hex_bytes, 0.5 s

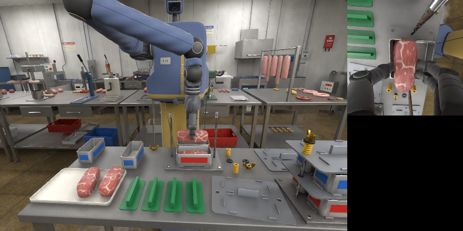R 77 325 737, -1 100 0, 7 1 100, 50, tips 0 -37 176, 15 36 178, -15 36 178. Base. Camera 485, -1 31 95, 100 2 0

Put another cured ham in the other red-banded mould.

7B1ADE95C810805804C4B800800800800800800800800800800800800
